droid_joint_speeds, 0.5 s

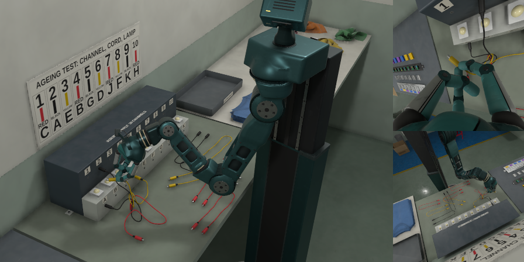R joints 60 15 125 27 -75 162, 383 -369 968, 41 -26 -87, -73 48 -49, 14, tips 0 30 105, 8 4 150, -6 4 150. Torso joints 646. Base. Camera 1235 698 2009, -64 -55 -53, -66 75 3

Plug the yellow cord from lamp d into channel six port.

[0.35, -0.06, 0.28, -0.02, -0.18, 0.09, 1.00, 0.000, 0.000, 0.000, 0.000, 0.000, 0.000, 0.000, 0.000, 0.000, 0.000, 0.000, 0.000, 0.000]
